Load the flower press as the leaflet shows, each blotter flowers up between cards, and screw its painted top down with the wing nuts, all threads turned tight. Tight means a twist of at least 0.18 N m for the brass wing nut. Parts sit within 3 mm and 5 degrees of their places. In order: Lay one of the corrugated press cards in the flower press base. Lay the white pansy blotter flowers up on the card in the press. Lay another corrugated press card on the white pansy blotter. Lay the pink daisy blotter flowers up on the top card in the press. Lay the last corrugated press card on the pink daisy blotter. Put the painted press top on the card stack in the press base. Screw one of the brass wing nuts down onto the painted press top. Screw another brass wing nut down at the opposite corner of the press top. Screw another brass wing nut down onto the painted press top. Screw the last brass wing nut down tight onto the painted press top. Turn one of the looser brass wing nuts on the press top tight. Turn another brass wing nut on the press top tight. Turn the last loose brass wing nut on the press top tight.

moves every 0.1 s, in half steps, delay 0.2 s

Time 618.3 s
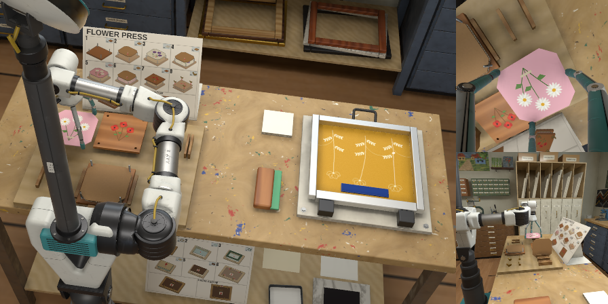C552 R400903583500600501462499592160t500415700i576544700m426543701e487842545

R585500383
R584500385
R577500392
R571500402t501515503i474486505
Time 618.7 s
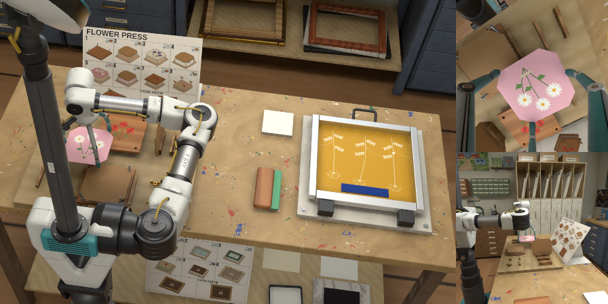C552 R413903566499600501462499592160t500415700i576544700m426544701e501842542

R554500422t501515503
R541500442497502497500t501515503
R522500466t501515503
Rt502515503
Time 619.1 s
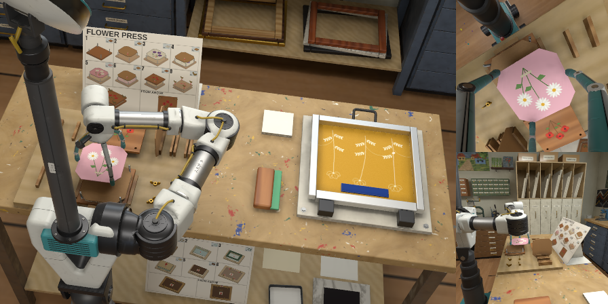C552 R426903550499600501462499592160t500415700i576544700m426544701e515843536

R501498493t502515503
Rt502514503i474487505
Rt502514503
Rt502514503i474486505
